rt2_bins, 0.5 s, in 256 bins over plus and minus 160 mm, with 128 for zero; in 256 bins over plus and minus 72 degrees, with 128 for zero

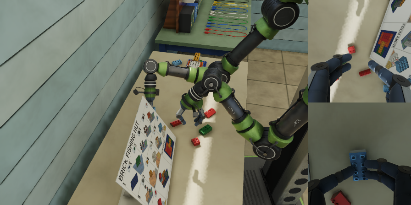R 644 -171 790, 8 -2 -100, 6 -100 2, 18, tips 0 -18 129, 12 17 130, -12 17 130. L 456 50 919, -1 0 -100, 100 1 -1, 35, tips 0 27 145, 12 -25 147, -12 -25 147. Base. Camera 575 803 1724, 3 -74 -67, -100 -1 -4

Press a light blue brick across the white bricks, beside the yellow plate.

0 74 52 142 82 97 183 248 128 128 128 128 128 128 128 128 128 128 128 128 128 128 128 185 128 128 128 128 128 128 128 128 128 128 128 128
